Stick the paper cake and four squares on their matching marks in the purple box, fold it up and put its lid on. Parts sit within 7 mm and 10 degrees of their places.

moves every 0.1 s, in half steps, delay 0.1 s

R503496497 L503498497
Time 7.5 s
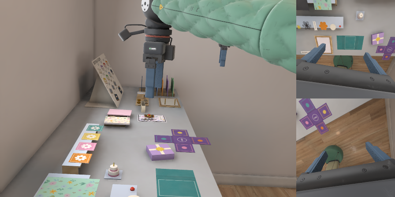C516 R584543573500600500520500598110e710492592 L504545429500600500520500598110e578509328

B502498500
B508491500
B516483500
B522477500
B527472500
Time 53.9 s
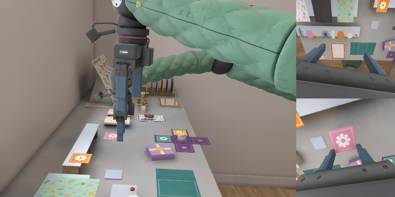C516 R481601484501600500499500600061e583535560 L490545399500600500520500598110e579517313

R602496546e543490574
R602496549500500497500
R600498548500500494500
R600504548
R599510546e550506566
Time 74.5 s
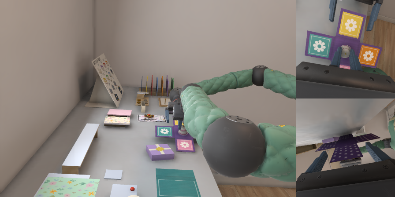C516 R541609550501531405600500501110e659563635 L540606530499578562600500502023e544556369

R501500483 L502480487521500500500
L502490493
hold
L502496499
hold
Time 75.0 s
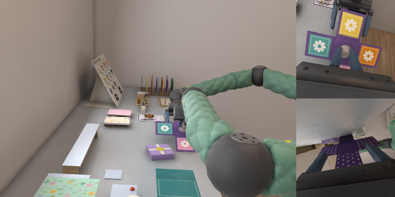C516 R541609548501531405600500501110e659563635 L540604528499572569600500502023e545560364

hold
hold
L502498496
hold
hold
L503496497
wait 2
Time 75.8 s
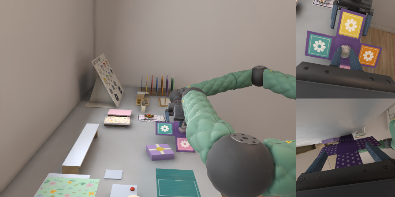C516 R541609548501531405600500502110e659563635 L540604528499572569600500502023e545560363

hold
R501504480
R503510460
R502514445e470506490
R501514441e465506488
R502514442e464504486 L502498499
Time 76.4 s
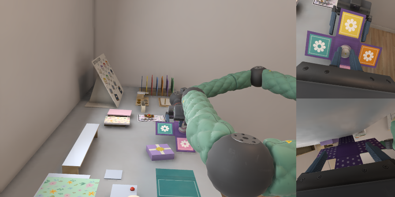C516 R541612541502531405600500502110e656564634 L540604528499572569600500502023e545560363

R504514446 L503502500
R501508459 L503506503494500500500
R501506470 L502508506492500499500
R503502482 L502512509493500501500
R502500490 L501516507493500501500e496500525
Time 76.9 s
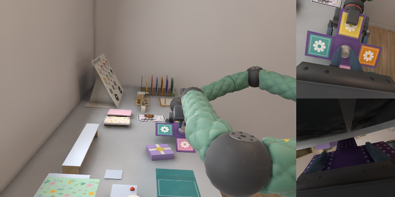C516 R541616529502531405600500502110e651564632 L540606529499574567600500501023e545559366

L502518506494500500500
L503520503494500500500
L501522502
L501518502497500500500
L503514500
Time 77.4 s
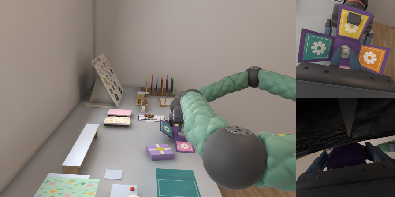C516 R541616528501531405600500501110e651564632 L540611530499578563600500501023e544559370

L503508500500500500504
hold
hold
hold
R503496497500500500497 L502498499
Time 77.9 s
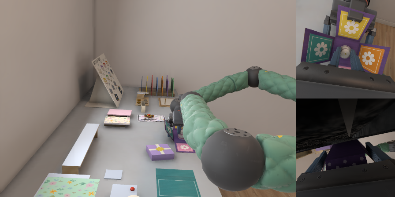C516 R541616528501531405600500501110e651564632 L540613531499578562600500501027e544560370

L501502502
L501508502
L501508504
R500496497500500500497 L501506504
L501506504
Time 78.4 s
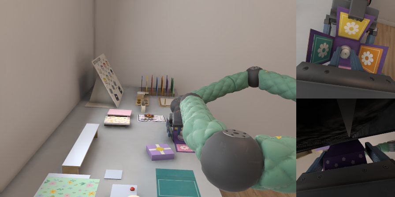C516 R541616528501531405600500501107e651564632 L540615532499578562600500501027e544561371

R502496499500500500497 L503506503
L503506503
R502498496501500502497 L503506503
R502498493 L503506500
R501498492500500500497
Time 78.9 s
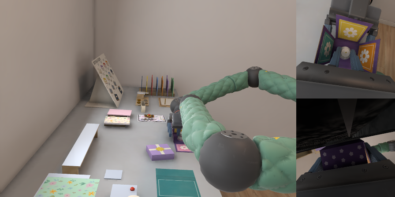C516 R541616528501531405600500501098e651564632 L540617533499578562600500501027e543562373

R502500487
R502502485500500500497 L502500499
R501502483
R501500486500500500497
R502500490
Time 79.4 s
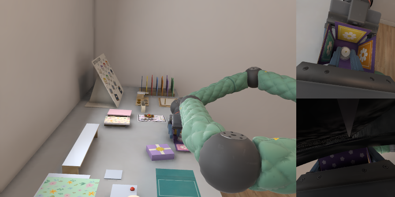C516 R541617525501530405600500502093e649565632 L540617533499578563600500501027e543563373

R502498496501500502497
hold
R502496499502500499497
hold
hold
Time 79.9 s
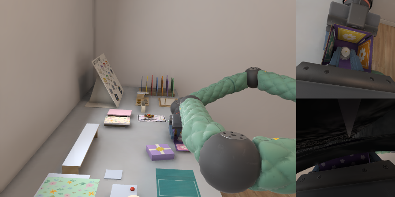C516 R541617524501531405600500502084e649565631 L540617533499578562600500501027e543563373

hold
L501492477498500501500e502496490
R502496499500500500497e488506495 L503486452497500500500
Re488504495 L504484422497500500500
R502494496500500500497 L503488404496500501500
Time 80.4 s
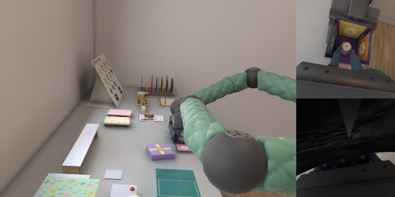C516 R541617524502531405600500502081e649565631 L540616526499579561600500502027e544560368

L504494393494500500500
R502494499 L504494393494500500500
R502484499 L502502397494500500500e525504417
R502470499 L503512412
R502462499e496490498 L503518452
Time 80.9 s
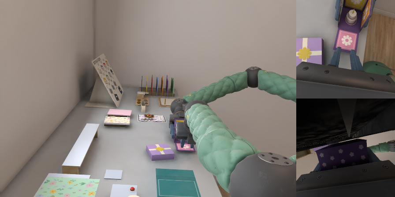C516 R541615524502531405600500502079e649565631 L541616499499581558600500502027e550559344

R500460500e495482497 L502522490
R500474500 L500514524
L499504535
R502500499 L502486527
R503508497 L502476509
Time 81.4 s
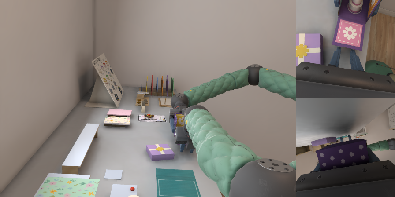C516 R541610524502531405600499502079e650562632 L541619501499582558600500502027e550561344

R503516495 L503470503494500500500
R502522496 L502474509487500501500
R502524499 L503476521484500500500e487466554
R502522499 L501474528482500500500
R502512499 L501472531479500500500
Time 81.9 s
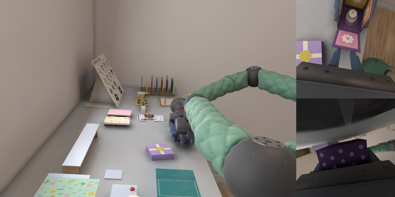C516 R541615524502531405600499502079e649564631 L541613505499587550600500502027e549555350

R503506497501500502507 L501472531475500498500
R502500496 L502472533473500500500
L502476533472500501500
L501484531472500501500
R502498499 L499496530473500500500e498472595
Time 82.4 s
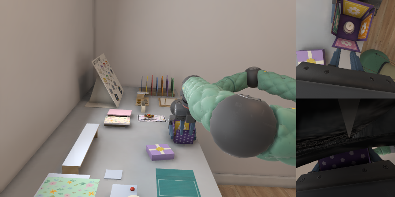C516 R541617524502531405600500502086e649565631 L541607514500596527600500502027e546543371

L500520521474500501500
L502542511474500501500
L503554503476500500500
L501562502476500500500
L500558506475500498500e500518572
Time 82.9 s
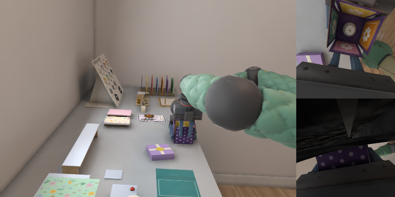C516 R541617524501531405600500502086e649564631 L541615518500600504600500501027e546538389

L501522507476500500500
L504500505484500500500
hold
hold
R502498496500500500497
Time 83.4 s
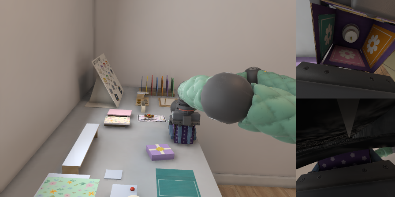C516 R541617524501531405600500502086e649564631 L541621519500599490600500501027e547538401

R502498499
hold
R502496499500500500497
hold
R500496497500500500497
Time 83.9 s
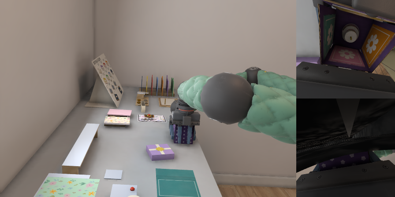C516 R541617524501531405600500502081e649565631 L541621520500599490600500501027e547538401

hold
hold
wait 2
L501492480
L500484463501498502500
L493472456504496502500
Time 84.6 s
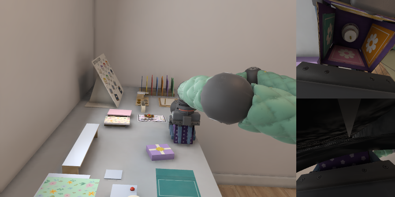C516 R541617524502531405600500502080e649565631 L541620517500599490600500501027e547537397

L486464457508494501525
L472448456515490502500e501490438
L459438456521486503540e503490425
L445442450527482503521e503504412
L434464443527482503520e502524408
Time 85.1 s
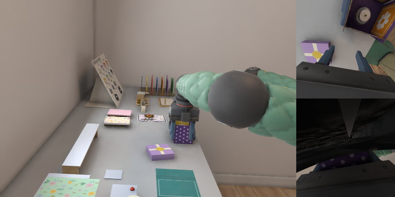C516 R541617524501531405600500502080e649565631 L535610507499600501600501509070e548534382

L432488440525484504500e501538414
L436504445524484503508e502542424
L449510454520486501500e502538442
L465508467513490502500
L485502483507496502500
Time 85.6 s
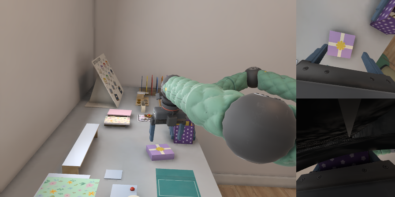C516 R541617524501531405600500501080e649565631 L518607493495597522597500524098e549540358

hold
L502498499
hold
L502502499
L500514500
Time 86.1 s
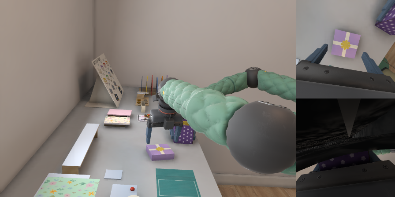C516 R541617524502531405600500502080e649565631 L516608491493597525597500526098e550542355

L500530503
L499540508
L499540508501498502497
L499536508e490522522
R503496497 L500528506500500500500
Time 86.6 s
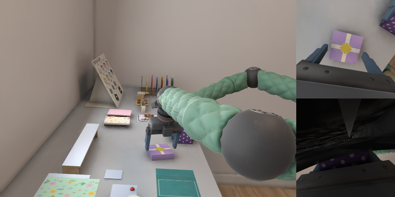C516 R541617524502531405600500502080e649565631 L515616493493597525596500527098e548546357

L500516503
L500504497500500500497
hold
L503496497500500500497
hold
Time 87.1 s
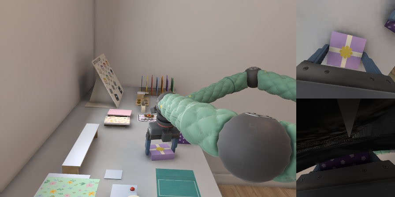C516 R541617524501531405600500502080e649565631 L515621494493597525596500527089e548547358

L502498499500500500497
hold
L500496497500500500497
hold
L502496499501500502497
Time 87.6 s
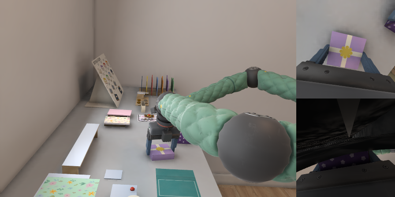C516 R541617524501531405600500502080e649565631 L515621494493597525596500527086e548547358

hold
hold
hold
L502478499
L505458503500502500500
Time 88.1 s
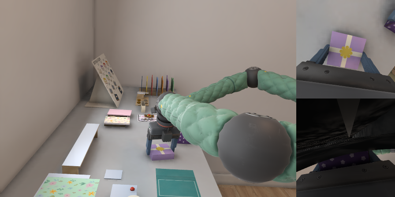C516 R541617524501531405600500502080e649565631 L515621494493596525596500527085e548547358

L513442515500504500500e498482525
L524434530500508500500e498476537
L533428543500510500500e497474545
L539428554500512500500e495478552
L544440560500514500500e494480563
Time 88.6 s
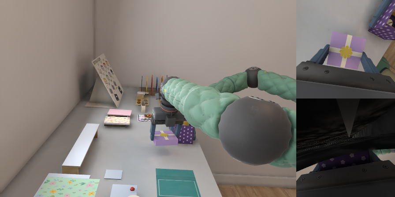C516 R541617524501531405600500502080e649565631 L519606500494597525598500522085e548540363

L549452568500514500500
L553470576500514500500
L554488577500514500500e492504582
L555498574500512500500e493508580
L552504569500512500500e495512576
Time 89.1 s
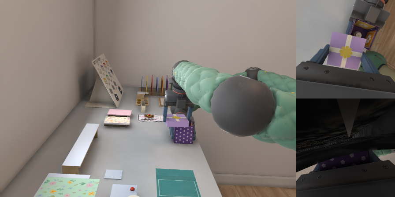C516 R541617524502531405600500502080e649565631 L532596519498597525600500509085e547535380

L541506552503510500500e496514562
L526504536503506500500
L515500517
L507500505
hold
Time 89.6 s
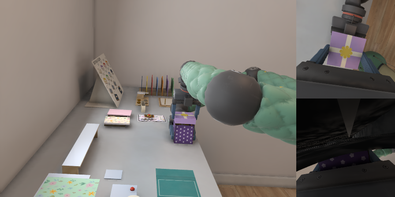C516 R541617524502531405600500502080e649565631 L541598532500597526600500502085e547535392

hold
L502502496
L500508494
L500510494
L500510497
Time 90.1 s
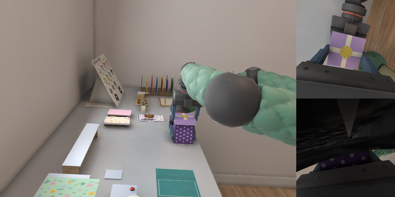C516 R541617524501531405600500502080e649565631 L541600532499596526600500502085e547536392

L502512499
L503512497
L502506496
hold
hold
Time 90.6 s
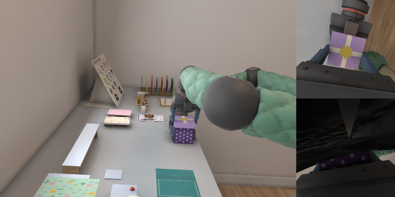C516 R541617524501531405600500502080e649565631 L541603532499596526600500502085e546538391

hold
R502496499500500500523
hold
hold
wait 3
R502494509
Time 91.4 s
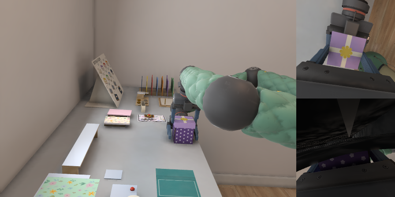C516 R541617524502531405600500502103e649565631 L541603532499596526600500502085e546538391

R501488528
R500480548 L502500499
R500476558e512498505 L503504497
R502474562e515490505 L503510497
R502470560 L502510496
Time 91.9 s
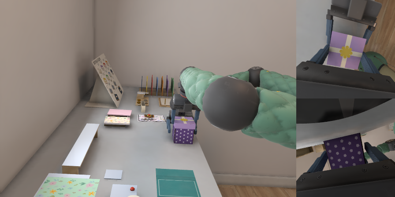C516 R541613535501531405600500501103e653564633 L541604532499597526600500502085e546538391

R500458558 L500510497
R500444564 L500510497
R501442555 L503508497
R500448543
R501466526e496492498
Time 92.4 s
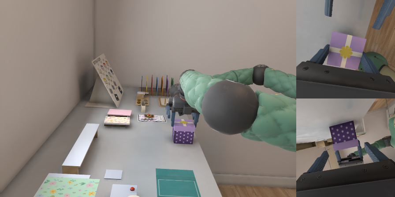C516 R541601552501531405600500502103e661561636 L541606532499596526600500502085e546540391

R501484510
hold
R502498496
hold
hold
L502496499
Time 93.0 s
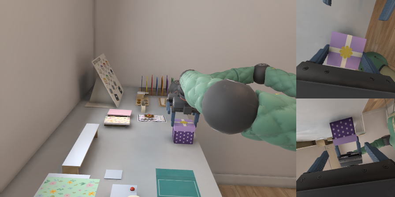C516 R540599554502531405600500502103e661560636 L541606532499596526600500502086e546540391

hold
hold
hold
L503498497500500500522
hold
hold
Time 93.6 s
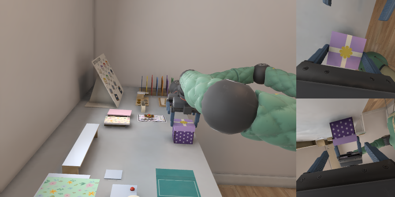C516 R540599554502531405600500502103e661560636 L541606532499596526600500502102e546540391

hold
L500494497
L502482493
L502466487
L502446475
L501430462e506476473
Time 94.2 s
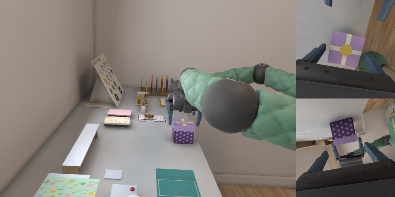C516 R540599554502531405600500502103e661560636 L541602530499596526600500502108e546538388

L503428452e508472464
L504432446
L503448452
L501460462
L500478479
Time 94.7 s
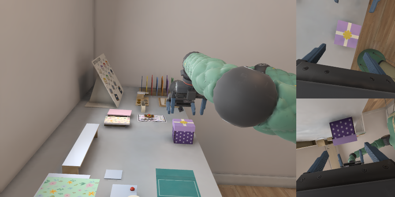C516 R540599554501531405600500502103e661560636 L541586518499596527600500502108e549530376

hold
hold
hold
hold
hold
